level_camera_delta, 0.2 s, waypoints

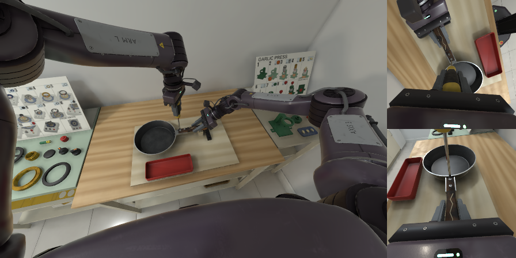R 6 564 426, -75 64 -16, -21 0 98, 29. L -73 416 410, 0 100 -1, -30 -1 -95, 29. Base. Camera 634, 0 80 60, 100 0 0

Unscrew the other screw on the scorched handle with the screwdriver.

R500500500500500500471 L501506500500507500471 B500500500
